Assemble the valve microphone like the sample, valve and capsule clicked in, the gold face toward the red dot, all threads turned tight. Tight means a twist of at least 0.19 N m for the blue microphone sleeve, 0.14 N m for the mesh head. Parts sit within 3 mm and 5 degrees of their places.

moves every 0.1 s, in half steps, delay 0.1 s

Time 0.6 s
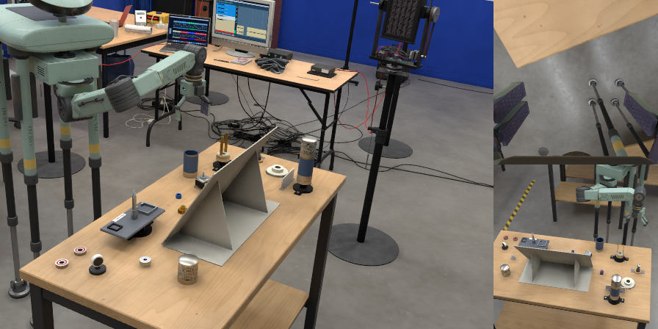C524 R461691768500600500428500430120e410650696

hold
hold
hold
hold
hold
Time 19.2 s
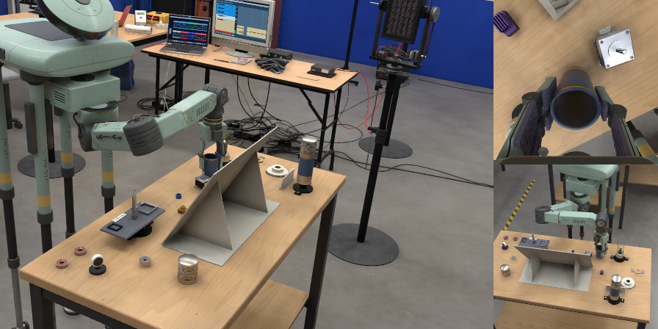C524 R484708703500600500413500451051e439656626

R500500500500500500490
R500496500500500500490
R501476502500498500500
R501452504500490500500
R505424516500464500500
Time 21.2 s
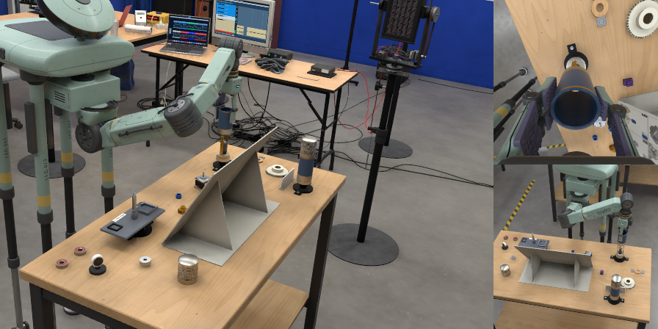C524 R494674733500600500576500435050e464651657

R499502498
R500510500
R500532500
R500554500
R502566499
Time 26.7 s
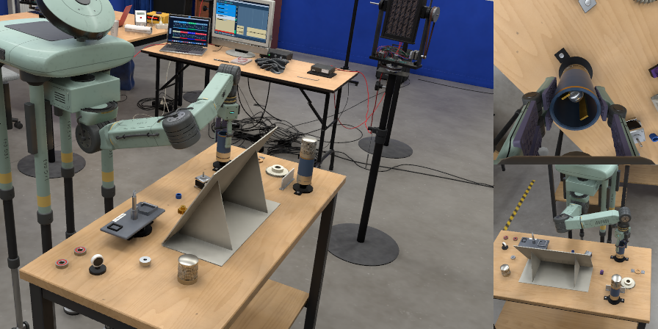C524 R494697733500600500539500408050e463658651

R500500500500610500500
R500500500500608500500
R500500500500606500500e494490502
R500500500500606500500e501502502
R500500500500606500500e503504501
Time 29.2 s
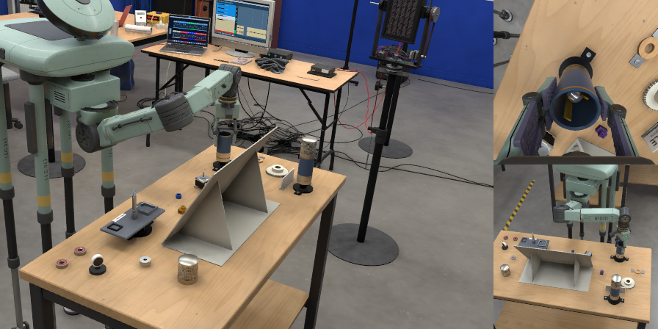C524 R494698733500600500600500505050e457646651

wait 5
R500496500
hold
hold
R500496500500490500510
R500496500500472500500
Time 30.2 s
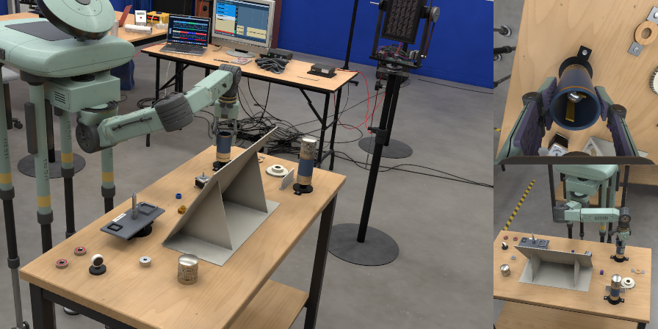C524 R494698733500600500600500494050e457645651

R500498500500440500500e514530496
R500502500500408500500
R500502500500396500500
R498500501500392500500
R500500500500392500500e518540502
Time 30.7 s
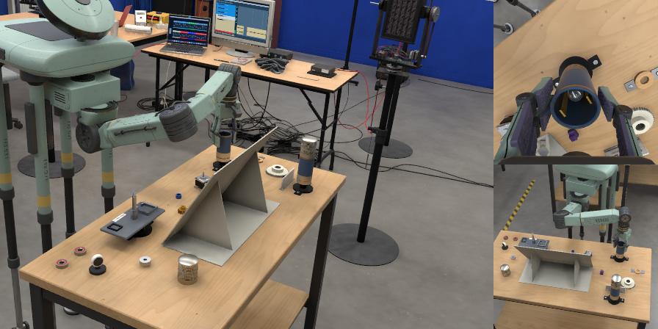C524 R494697733500600500578500563060e461653651

R500502500500394500500e510522501
R500502500500394500500e503504501
R500500500500394500500e503506501
R500500500500392500500e500500500
R500500500500394500500e499498498
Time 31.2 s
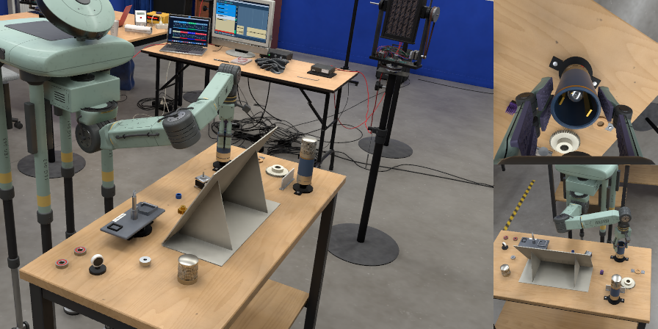C524 R494697733500600500487500599060e463658651

R500500500500394500500e496492498
R500500500500394500500
R500500500500392500500e498496501
R500500500500394500500
R499498498500394500500e499500498
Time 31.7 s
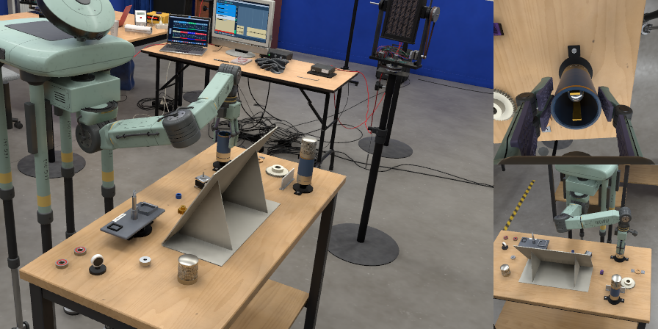C524 R494697733500600500409500541060e463658651

R500500500500394500500e499498498
R500500500500392500500e502504499
R500500500500394500500e499500498
R500500500500394500500e498500497
R500500500500392500500e497494499
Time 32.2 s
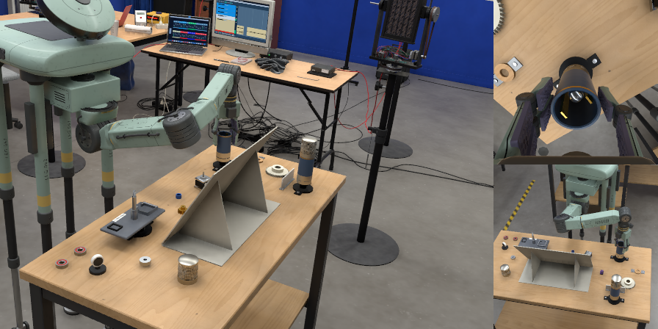C524 R494697733500600500417500444060e463658651

R500500500500392500500
R500500500500394500500e497494499
R500500500500394500500
R500498500500392500500e500500500
R500502500500392500500e500498500
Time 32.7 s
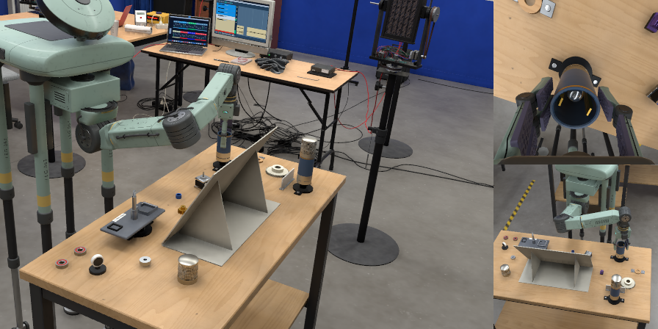C524 R494697733500600500506500400060e463658651

R500500500500394500500
R500500500500392500500e504508502
R500500500500400500500e498496501
R500500500500440500500
hold
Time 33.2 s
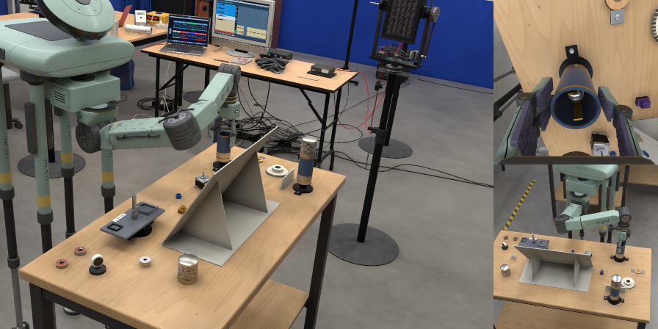C524 R494697733499600500585500447060e464659651

hold
R500500500500500500500
hold
R500500500500500500460
R500500500500504500460
R500500500500508500460
R500500500500524500460
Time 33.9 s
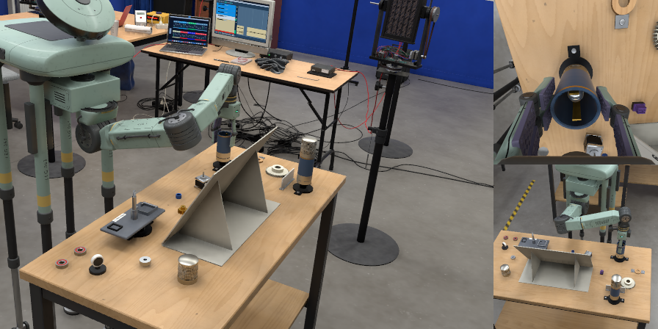C524 R494697733500600500586500448052e464659651

R500500500500546500490
R500500500500574500490
R500500500500596500490
R500500500500604500500
R500500500500608500500
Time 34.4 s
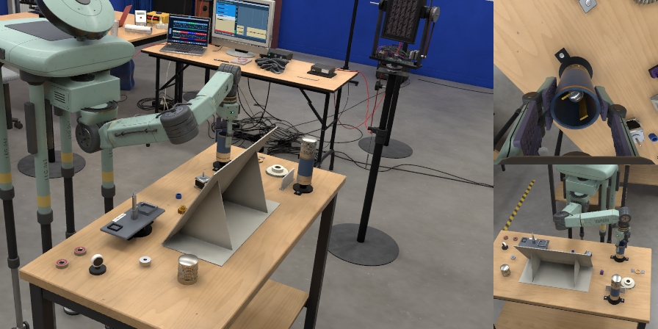C524 R494697733500600500538500407050e462655650

R500500500500606500500e491480501
R500500500500610500500
R500500500500608500500e500500500
R500500500500608500500e504508499
R500500500500606500500e504506502
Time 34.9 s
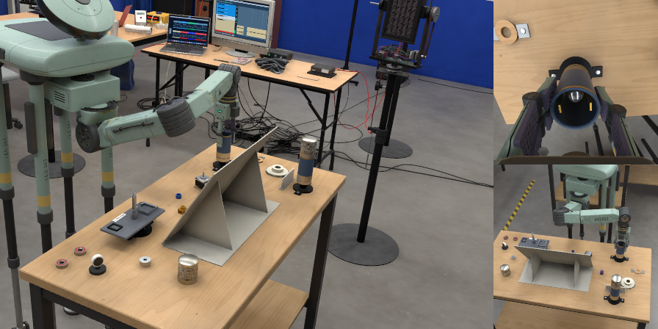C524 R494697733500600500441500420050e459649650

R500500500500608500500e499498503
R500500500500610500500e501502502
R500500500500608500500e501498502
R500500500500608500500e503504501
R500500500500608500500e498496501
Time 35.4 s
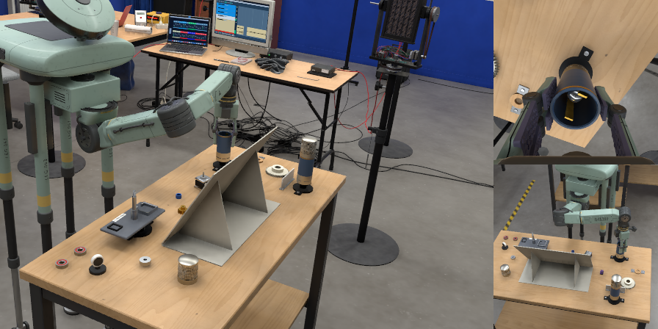C524 R494697733500600500400500509050e459650650

R502498499500608500500e500500500
R502498499500610500500e498496501
R502498499500610500500e500500500
R500498500501608502500e498496501
R500498500501606502500e500500500
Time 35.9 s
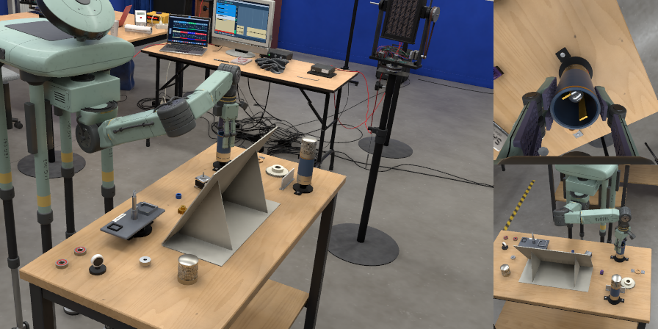C524 R494697733500600500457500590050e459649651

R500498500500606500500e499500498
R500498500500606500500e502502499
R500498500500608500500e503508498
R500498500500608500500e501504497
R499498498500608500500e499502498
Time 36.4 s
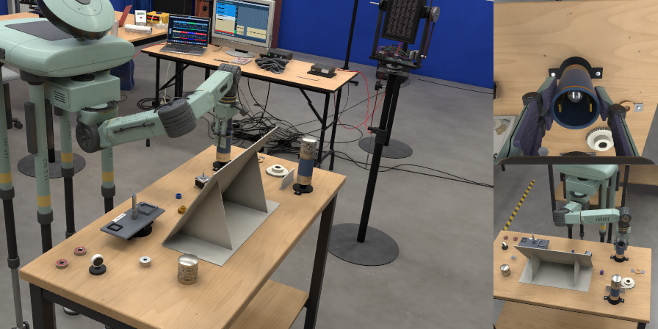C524 R494697733500600500554500584050e460650651

R499498498500608500500e498500497
R499498498500606500500
R500498500500592500500
R500498500500576500500
R500498500500546500500
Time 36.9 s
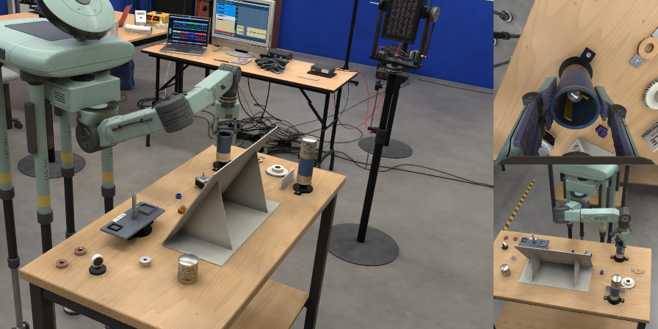C524 R494697733500600500600500505050e458646651

hold
hold
hold
R500498500500488500510
R500498500500472500500
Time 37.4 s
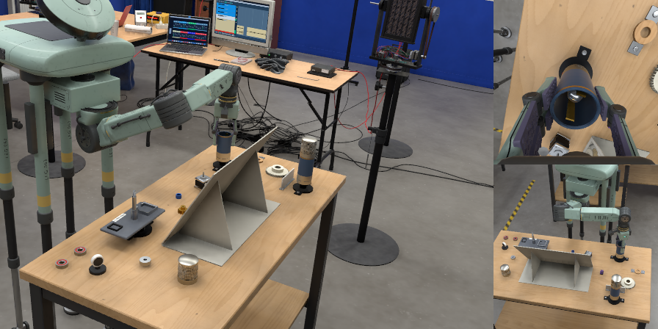C524 R494697733500600500600500493050e456643651

R500498500500438500500e514528496
R500500500500408500500
R500502500500396500500
R500500500500392500500e521544498
R500500500500394500500
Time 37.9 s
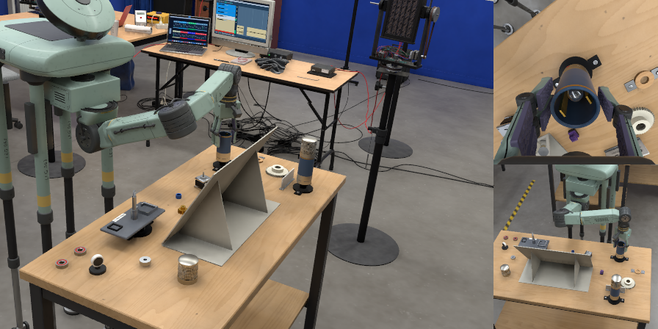C524 R494697733500600500578500562060e460651651

R500502500500394500500
R500502500500394500500e504510499
R500500500500394500500
R500500500500394500500e500500500
R500500500500394500500e499500498
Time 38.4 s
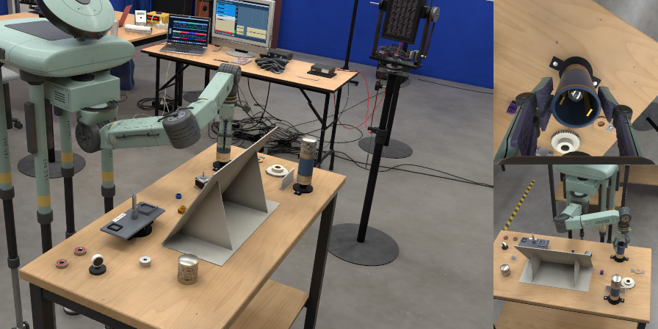C524 R494697733499600500487500599060e463658651

R499498498500394500500e502506499
R498500501500394500500e499498498
R500502500502392499500e497496499
R500500500500392500500e496494498
R500500500500394500500
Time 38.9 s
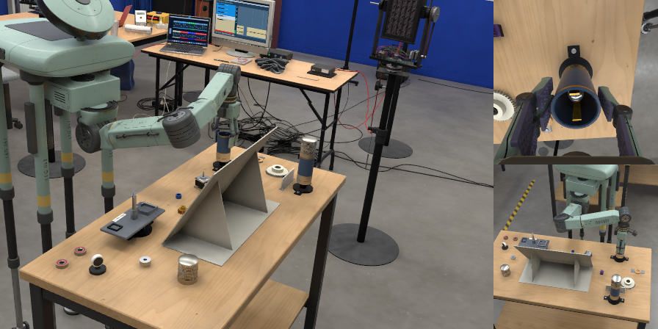C524 R494697733500600500409500542060e463658651

R500500500500392500500e499498498
R500500500500392500500
R500498500500392500500e500498500
R500500500500392500500e497496499
R500500500500394500500e500502500
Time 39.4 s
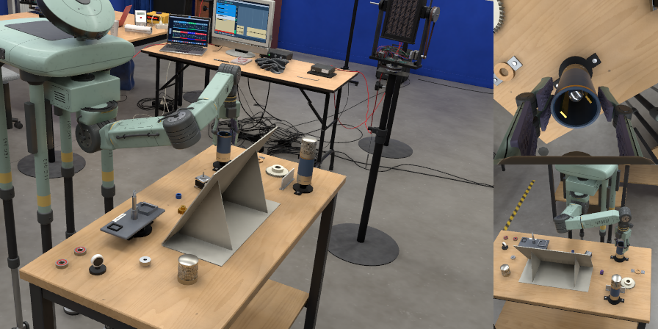C524 R494697733500600500417500444060e463658651

R500500500500394500500e499498498
R500500500500392500500e499498498
R500500500500392500500e497494499
R500500500500394500500
R500500500500392500500e499498498
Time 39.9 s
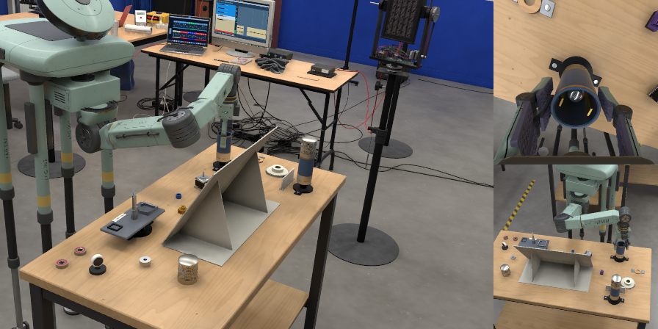C524 R494697733500600500504500400060e463658651

R500502500500394500500e499498498
R500498500500392500500
R500500500500398500500
R502500499500436500500
R500500500
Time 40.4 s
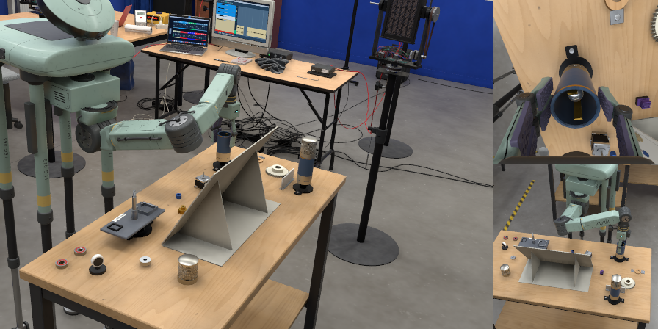C524 R494697733499600500584501446060e465662651

hold
hold
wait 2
R500502500
hold
hold
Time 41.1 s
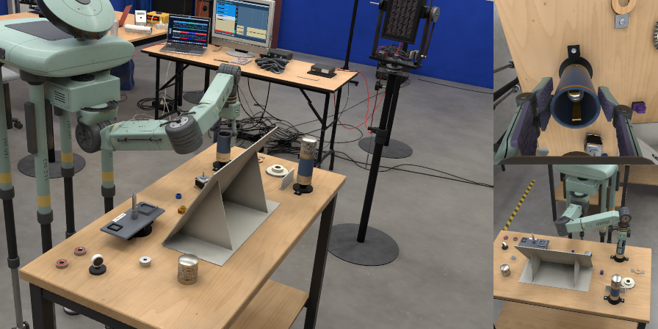C524 R494697733499600500586500449060e465662651

hold
R500500500500502500460
R500500500500508500460
R500500500500524500460
R500500500500546500460
R500500500500572500460
R500500500500596500490
